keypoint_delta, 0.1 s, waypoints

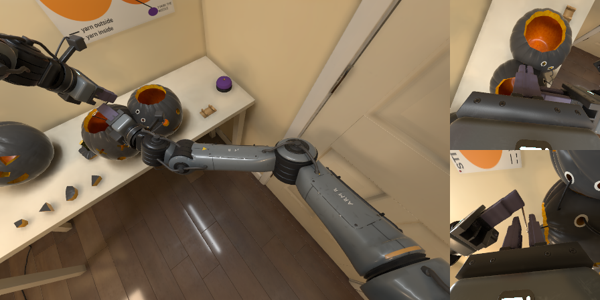R -351 407 339, -80 -3 60, 4 99 10, 18. L -346 392 383, 17 88 44, 79 14 -59, 2. Base. Camera 632, 0 89 46, 100 0 0

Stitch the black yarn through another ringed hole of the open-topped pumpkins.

R491499506500502500500502500 L499501499497498505504500499 B500500500
